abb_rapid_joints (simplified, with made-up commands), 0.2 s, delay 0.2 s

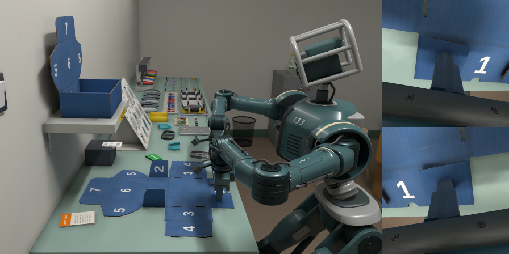R joints 90 41 -93 123 -90 75 -96, 362 -79 22, 1 21 -98, -4 -98 -21, 0. L joints 89 39 -92 119 91 -77 77, 372 76 21, -1 -20 -98, -3 -98 20, 0. Torso joints 266. Base. Camera 543 1200 627, -6 -95 -30, -100 5 2
T_ROB_R: MoveAbsJ [90.0,40.7,-93.2,122.5,-90.4,75.3,-96.2], v10, fine, tool0;
T_ROB_R: g_MoveTo 0.0;
T_ROB_L: MoveAbsJ [89.0,39.4,-92.1,119.2,90.9,-76.6,77.5], v10, fine, tool0;
T_ROB_L: g_MoveTo 0.0;
Set_torso [266.0];
Set_base [0.0,0.0,0.0];

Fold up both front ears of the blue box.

T_ROB_R: MoveAbsJ [98.7,44.9,-87.8,119.7,-79.7,88.1,-102.6], v300, fine, tool0;
T_ROB_L: MoveAbsJ [97.5,43.0,-86.8,115.6,100.6,-89.5,71.3], v300, fine, tool0;
Set_base [-0.1,-0.2,0.0];
